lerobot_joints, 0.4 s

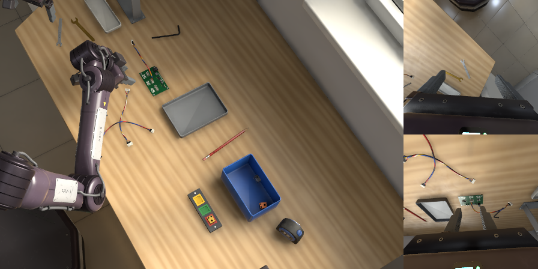R joints 16 18 -15 100 -32 -95 83, 563 -247 814, 37 -32 -87, 61 79 -3, 40. L joints 44 -16 0 68 -29 -115 38, 610 63 893, 0 0 -100, 0 100 0, 110. Torso joints 676. Camera -141 -678 2323, 38 10 -92, 37 -93 5
{"right_j1.pos": 16.5, "right_j2.pos": 18.2, "right_j3.pos": -15.0, "right_j4.pos": 100.0, "right_j5.pos": -32.2, "right_j6.pos": -94.5, "right_j7.pos": 82.7, "right_grip.pos": 36, "left_j1.pos": 43.8, "left_j2.pos": -16.5, "left_j3.pos": 0.3, "left_j4.pos": 67.7, "left_j5.pos": -29.3, "left_j6.pos": -115.4, "left_j7.pos": 38.1, "left_grip.pos": 100, "t1.pos": 676.0}

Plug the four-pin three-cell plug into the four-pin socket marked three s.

{"right_j1.pos": 16.2, "right_j2.pos": 17.6, "right_j3.pos": -14.7, "right_j4.pos": 101.2, "right_j5.pos": -32.2, "right_j6.pos": -96.0, "right_j7.pos": 82.5, "right_grip.pos": 36, "left_j1.pos": 43.8, "left_j2.pos": -16.4, "left_j3.pos": 0.3, "left_j4.pos": 67.7, "left_j5.pos": -29.3, "left_j6.pos": -115.4, "left_j7.pos": 38.1, "left_grip.pos": 100, "t1.pos": 676.0}
